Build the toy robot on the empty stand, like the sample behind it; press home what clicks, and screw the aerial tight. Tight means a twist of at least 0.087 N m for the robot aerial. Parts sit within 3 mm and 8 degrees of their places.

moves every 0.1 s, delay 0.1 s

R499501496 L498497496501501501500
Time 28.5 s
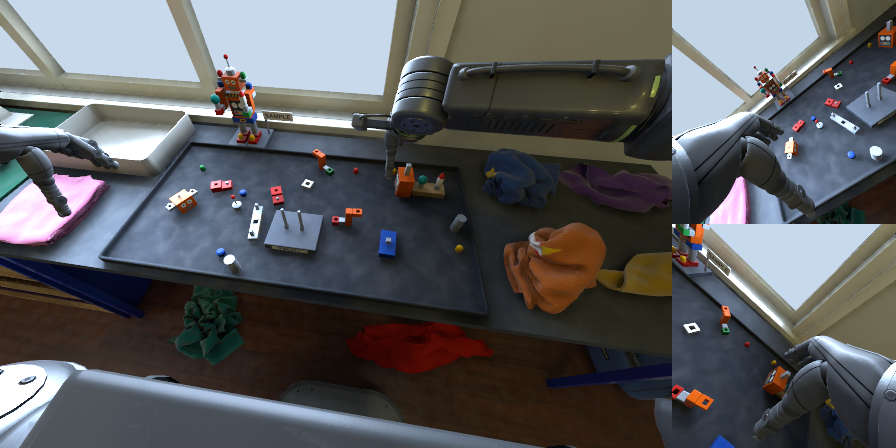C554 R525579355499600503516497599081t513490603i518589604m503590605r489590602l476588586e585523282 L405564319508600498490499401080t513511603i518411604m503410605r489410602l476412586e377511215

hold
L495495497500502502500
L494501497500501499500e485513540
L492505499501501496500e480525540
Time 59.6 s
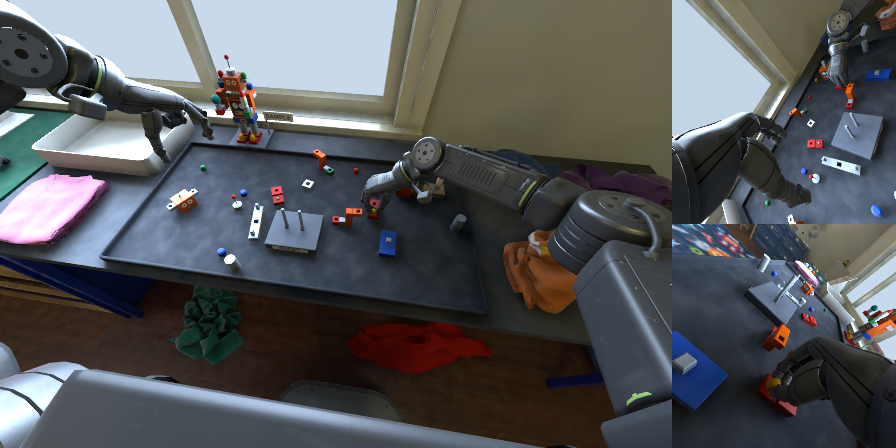C554 R522624358498600500401498516006t513529605i520548606m506546605r492534555l482533550e582561287 L433563345500600502438501421069t513502604i520420605m505420605r491466555l482467550e372538262

R478493476t501504499i499499499m500504503 L548510507500493499500
R478490476t501504498 L564521509501490499500
R479487476500492501500 L573530511501489499500e545478569
R481481475500493501500t501497499i499504499m500510501 L578537511502488499500e553481573
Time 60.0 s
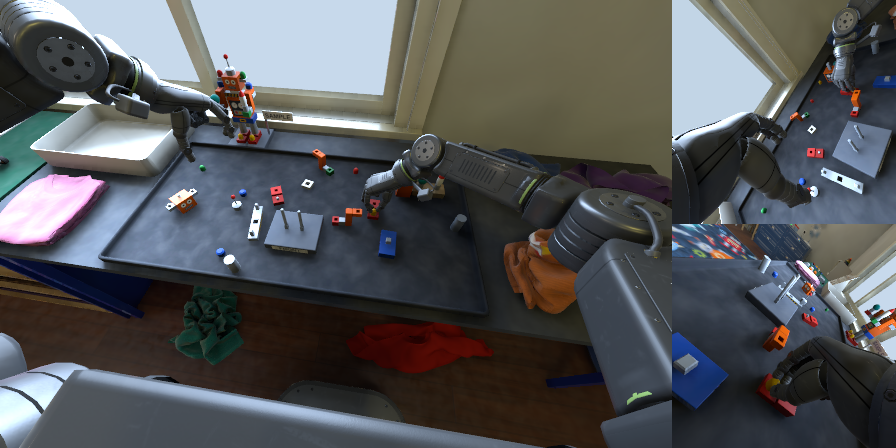C554 R522623357499600498401499516005t513531605i520549606m505548607r492534555l482533550e582560287 L446566347500600502445501417069t513502604i520420605m505420605r491466555l482467550e377534272

R486476474500495501500t500488500i499511499m500513499 L579541511502488498500e562486575
R500466471500501501500t499481501i500517500m500515498 L579544510502488498500e570494575
R515457468501507500500t499479500i501519500m500516498 L579546510502488498500e576502572
R530448463500513500500t499480500i501518500m500516498 L578548510502488499500e584511569
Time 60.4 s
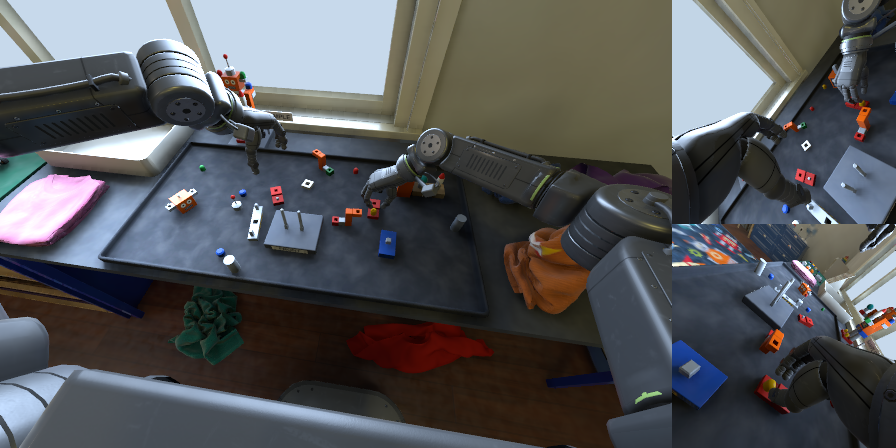C554 R525616356498600498402499521031t513519605i519561605m505563606r492534555l482533550e589555283 L470578352501600503456503410069t513502604i520420605m505420605r491466555l482467550e392529289

R540443459500517499500t500483500i501516500m500515499 L577550510502489499500e587519562
R547441457500520500500i500510500 L576552509502489499500e592527555
R551441456500522499500 L574554508502489499500
R554442456499524499500e531475463 L573557507502489499500
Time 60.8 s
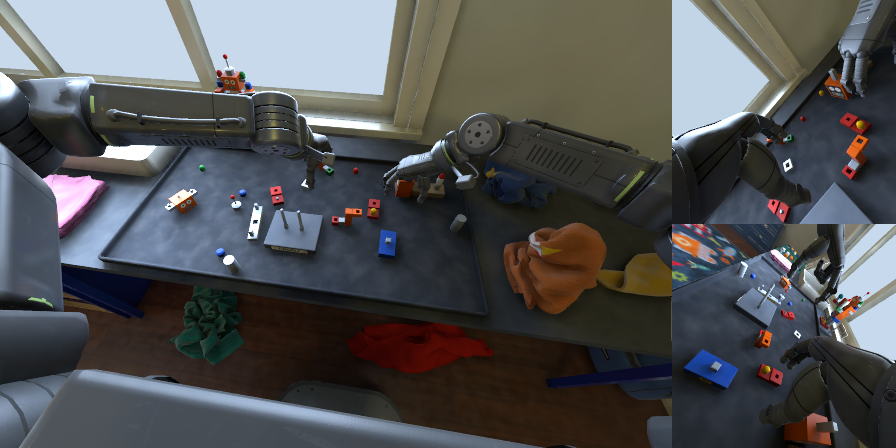C554 R541599348499600500410499544067t513500605i520579605m506579605r492534555l482533550e606544269 L493593356501600505467505406069t513502604i520420605m505420605r491466555l482467550e414533304

R556443457499525499500e527478461 L570558507502490500500
R558444458499526500500e523481460 L562558505501491500500
R560446459499527500500 L552554503501492500500
R562448460499527500500 L538546500
